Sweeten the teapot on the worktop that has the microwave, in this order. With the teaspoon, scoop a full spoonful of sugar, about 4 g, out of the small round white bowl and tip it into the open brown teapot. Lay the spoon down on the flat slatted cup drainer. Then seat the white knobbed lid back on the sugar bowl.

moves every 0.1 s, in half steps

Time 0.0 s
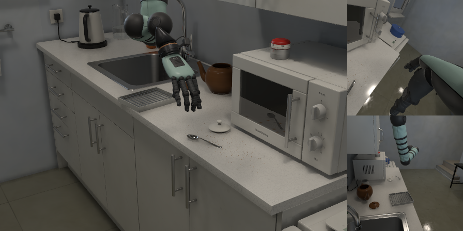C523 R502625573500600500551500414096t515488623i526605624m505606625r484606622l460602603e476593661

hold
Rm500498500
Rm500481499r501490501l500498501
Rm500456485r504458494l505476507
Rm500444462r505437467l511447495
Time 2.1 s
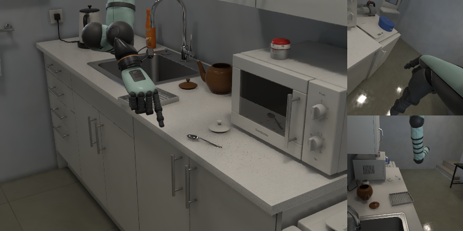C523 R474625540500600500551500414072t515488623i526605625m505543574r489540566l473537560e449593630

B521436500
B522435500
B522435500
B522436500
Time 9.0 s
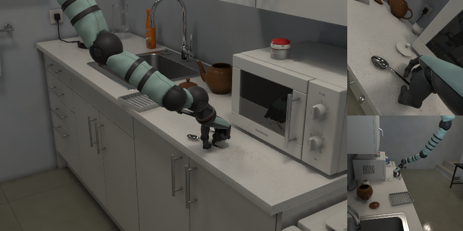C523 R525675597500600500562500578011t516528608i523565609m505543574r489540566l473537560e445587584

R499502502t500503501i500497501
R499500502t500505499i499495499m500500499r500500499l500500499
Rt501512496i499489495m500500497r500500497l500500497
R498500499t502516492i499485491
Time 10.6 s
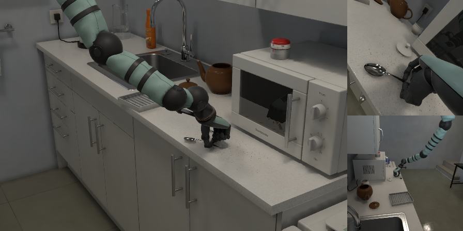C523 R525675597500600500562500578000t515537608i522554609m505544573r489540565l473537559e445588584

Rt501503499i500497499m500500497r500500497
Rm500500497r500500497l500500498
Rm500500497l500500498
Ri500497499m500500497r500501498l500501498
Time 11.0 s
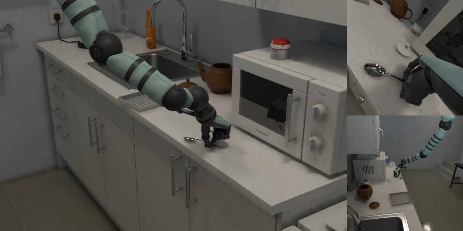C523 R525675597500600500562500578000t516538608i521554609m505544569r489540561l473537556e445588584

hold
R499496502
R500486500
R500478500
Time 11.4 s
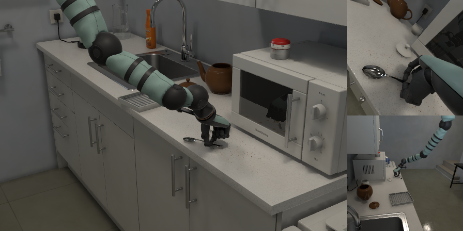C523 R525674597500600500562500578000t516538608i521553609m505544567r489541560l473538554e444588584

R501474498t501504498i500497498r500501500
R500468500
R500464500t501506497i500496498m500501498r500501498l500501499
R500476500t501504498i500497499l500501498
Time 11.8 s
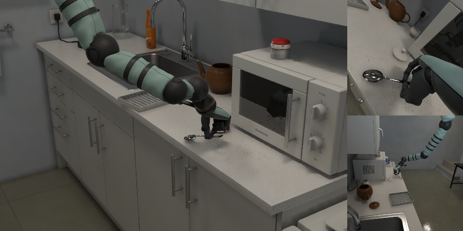C523 R525667597500600500562500578000t515538608i521553608m505544567r488542559l473538554e442589585

R500490500r500500499l500501499
Rt501504498m500500501
Rr500500501l500500501
hold
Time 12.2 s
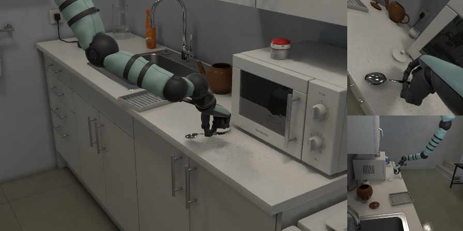C523 R525665597500600500562500578000t515538608i521553609m505544566r488542558l472539553e442589585

hold
hold
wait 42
Ri500498500
hold
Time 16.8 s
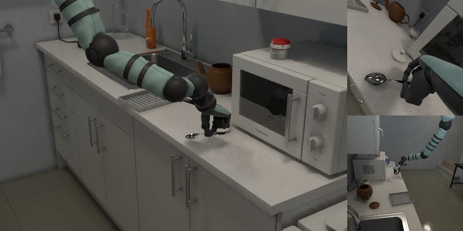C523 R525665597500600500562500578000t515538608i521553609m505544567r488542559l473539554e442589585

hold
Rt502505498i500497499
hold
hold
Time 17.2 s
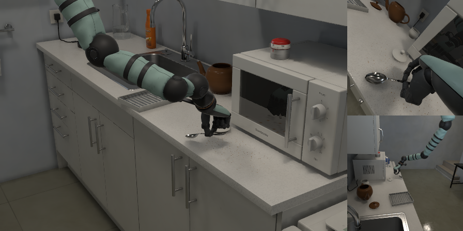C523 R525665597500600500562500578000t515539608i521553610m505544567r488542559l473539554e442589585

hold
hold
hold
hold
hold
hold
hold
hold
hold
hold
hold
hold
hold
Ri500496498
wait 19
Rt501504498i500495497
hold
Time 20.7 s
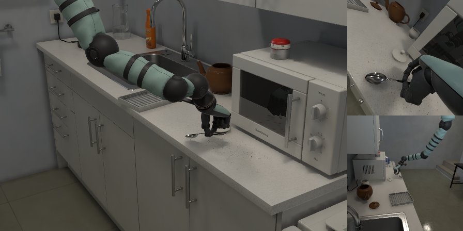C523 R525665597500600500562500578000t515539608i521553610m505544567r488542559l473539554e442589585

R500512500500506500500
R498528499500512500500
R497534501500512500500
R501530498498510499500
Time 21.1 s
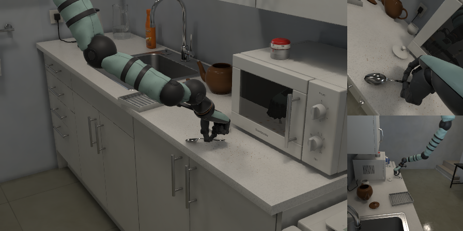C523 R525671597500600500568500573000t515539608i521553610m505544567r488542559l473539554e440590586

R501526498498508499500
R499520502
R500512500
R500504500t502506498i500494496m500500498r500500499l500500499
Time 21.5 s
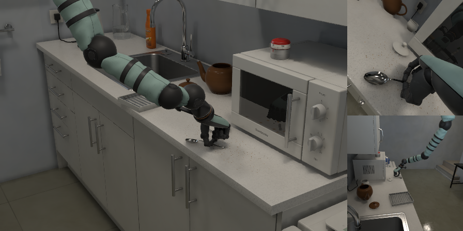C523 R525674597500600500570500571000t515538608i521553610m505544567r488542559l473539554e440591587

hold
hold
Rt502505498i500495497m500500499r500500499l500500499
Rt501502499i500498499m500500501
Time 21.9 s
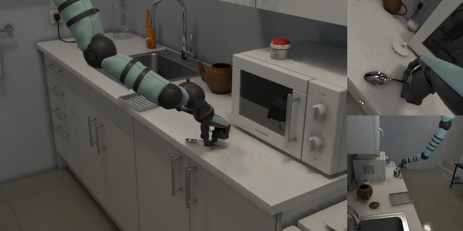C523 R525674597500600500570500571000t515538608i521553610m505544565r488542558l472539553e440591587

Rt500499500i500501500m500500501r500500501l500500501
Rr500500501l500500501
Rt500499500i500501500
Rt500498500i500501500
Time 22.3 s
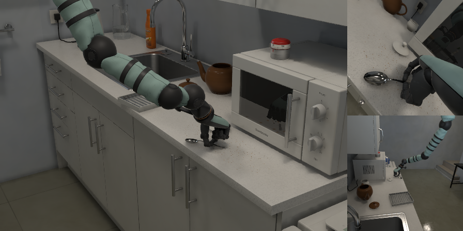C523 R525675597500600500570500571000t514537608i521554609m505544566r488542558l473539553e440591587

Rt500496500i500503500
Rt500492502i501509500m500500502r500499502l500499501
Rt501490501i501511500m500499505r500499504l500499504
Rt501493501i501508500m500500506r500499505l500499504
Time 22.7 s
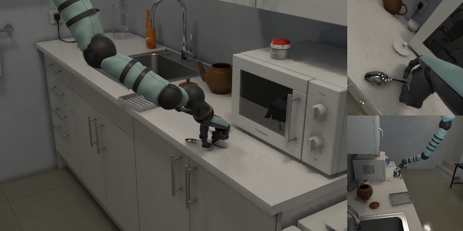C523 R525675597500600500570500571010t515529609i522563609m505544569r489541561l473538556e440591587

Rt501498499m500500505r500499505l500499504
Rm500500504
Rt500501500l500500502
Rr500500501l500500501
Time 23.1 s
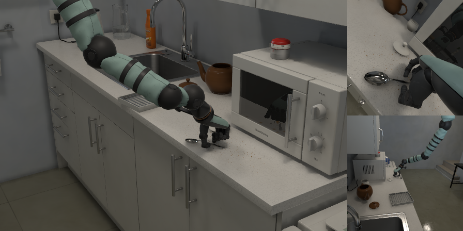C523 R525675597500600500570500571011t515528608i523565609m505544574r489540565l473538559e440591587

hold
hold
hold
hold
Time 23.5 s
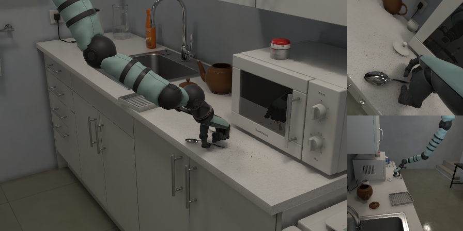C523 R525675597500600500570500571011t515528609i523565609m505544574r489540566l473538559e440591587

hold
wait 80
R496500498 B500502500
R490500497 B501505500
R486500497 B502507500
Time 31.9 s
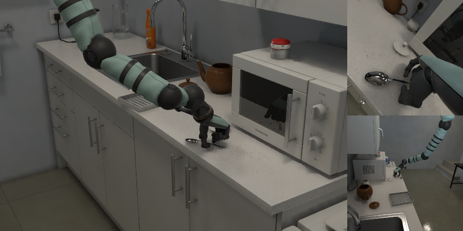C523 R525675597500600500570500571011t515528609i523565609m505544574r489540566l473538559e440591587

R482500495 B503509500
R478500495 B504511500
R476500494 B504512500
R474500493 B504513500
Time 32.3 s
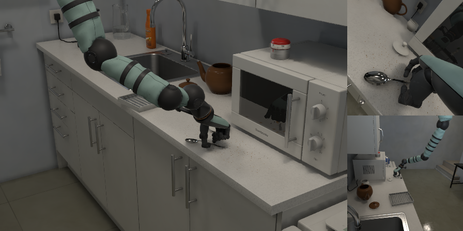C523 R525675597500600500570500571011t515528609i523565609m505544574r489540566l473538559e440593589

R472502494 B504514500
R472500492 B504514500
R472500494 B504513500
R475500496 B504512500
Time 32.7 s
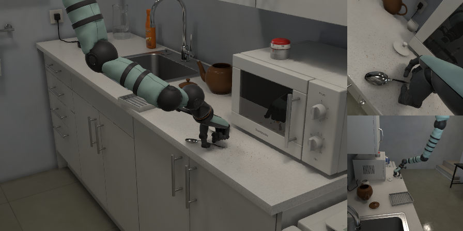C523 R524675597500600500570500571011t515528609i523565609m505544574r489540566l473538559e440595591

R478500495 B503511500
R483500493 B503509500
R486502497 B502507500
R493500496 B501504500
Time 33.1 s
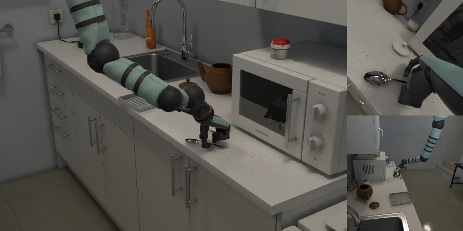C523 R525675597500600500570500571011t515528609i523565609m505544574r489540566l473538559e441597593

hold
R498500499
hold
hold
hold
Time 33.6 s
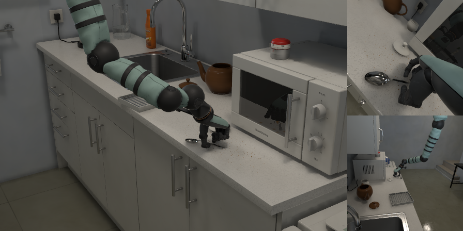C523 R525675597500600500570500571011t515528609i523565609m505544574r489540566l473538559e441597593

hold
R501500498500488500500
R505500496500476500500
R508498493500474500500
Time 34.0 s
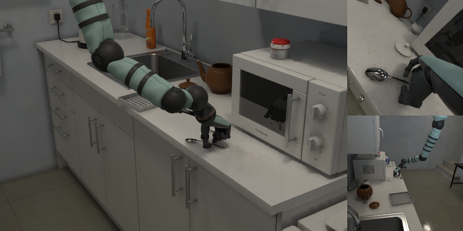C523 R525675596500600500561500579011t515528609i523565609m505544574r489540566l473538559e445595591

R505500496502474501500
R505500496502472501500
R507498495500472500500
R505500496500474500500
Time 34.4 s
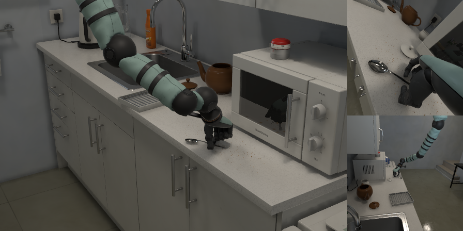C523 R526675595501600500543500590011t515528609i523565609m505544574r489540566l473538559e455590585

R502502496500478500500
R504502497499486502500
R502504501
R500504500
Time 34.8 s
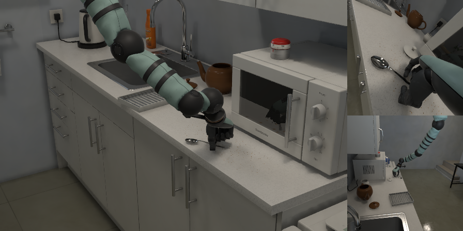C523 R527675595500600500536500593011t515528608i523565609m505544574r489540566l473538559e461586581

hold
hold
Ri500499500
hold
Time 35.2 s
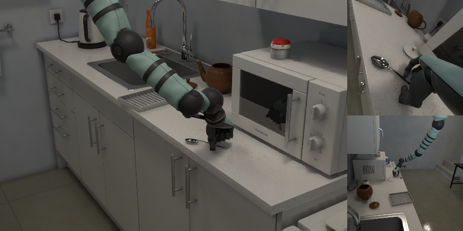C523 R527675595500600500536500593011t515529608i523565609m505544574r489540566l473538559e461586581

hold
Rt501499500
hold
hold
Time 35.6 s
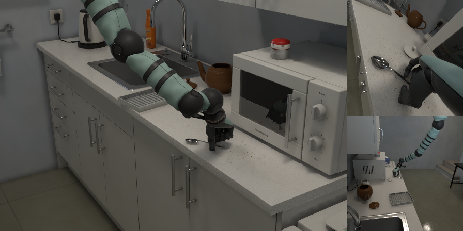C523 R527675595500600500536500593011t516528608i522564609m505544574r489540566l473538559e461586581

R500504500t500503499i500498499m500500499
Rt500505498i500495498m500500497r500500497l500500498
Rt500507498i499494498
Rm500500497r500500497l500500497
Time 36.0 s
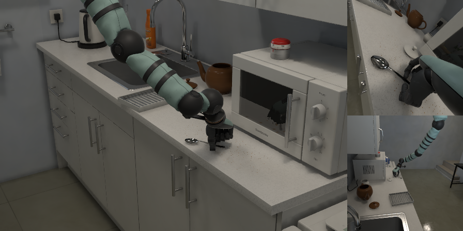C523 R527676595500600500536500593003t516534606i522559607m505544571r489540563l473538558e461586581

Rt500504500i500497500m500500497r500500497
R500500500t500503500i500498500m500500497r500500497l500500498
Rt499496503i500502503m500500504r500500504l500500503
Rt499499502i500499502
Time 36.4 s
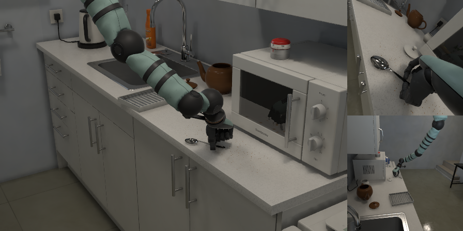C523 R527676595500600500536500593000t516535607i522558608m505543571r489540563l473537557e461586581

Rt500502502i500498502
Ri500497501
Rt500504501i500496501
Rt499500500i500499500
Rt500503498i500497498m500500499r500500499l500500499
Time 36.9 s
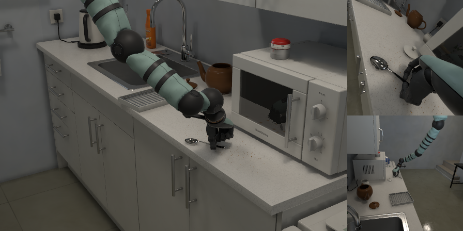C523 R527675595500600500536500593000t516537608i522556609m505544574r489540566l473538559e461586581

Rt501506497i500494497m500500497r500500497l500500497
hold
Rt501506498m500500497r500500497
Rm500500497r500500497l500500498
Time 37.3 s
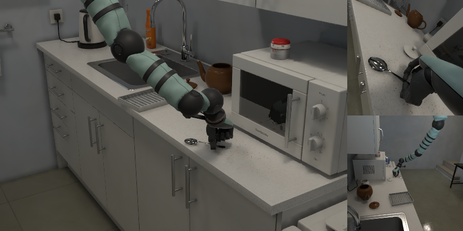C523 R527676595500600500536500593000t515538607i522554609m505544570r489540563l473538556e461586581

Rm500500497l500500498
Rm500500497r500500497l500500498
Rt501505498i500496498m500500497r500501497l500501498
Rm500500497l500501498
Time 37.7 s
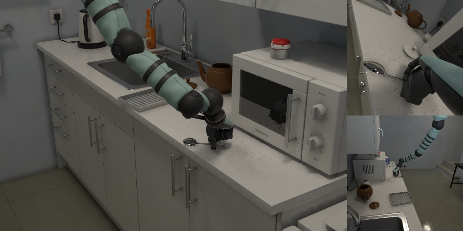C523 R527676595500600500536500593000t516540607i521552608m505544567r488541559l473538554e461586581

Rm500500497r500501497l500501498
R500492500t501504499m500500497r500501498l500501498
R498484499m500501498
R500478500
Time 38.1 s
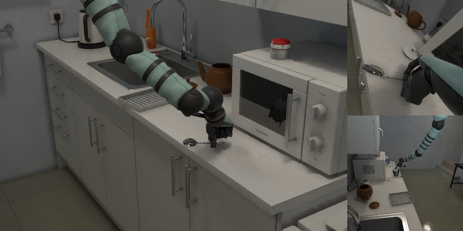C523 R527673595500600500536500593000t515540607i521552608m505544563r488542557l472539552e460586582

R500472500
R500466500
R500466500
R500478500
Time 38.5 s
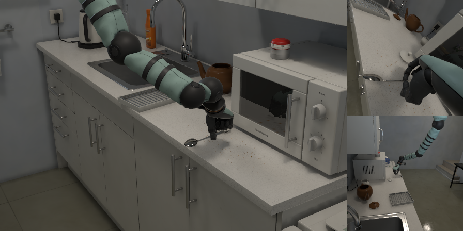C523 R527666595500600499536500593000t515540607i521552608m505545563r488542556l472539551e459587582

R501490498
R500498500
hold
hold
hold
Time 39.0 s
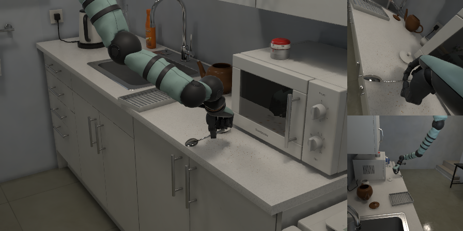C523 R527666595500600500536500593000t515540607i521552608m505545563r488542556l472539551e459587582

hold
hold
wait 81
R505506503500510500500
R511512506500520500500
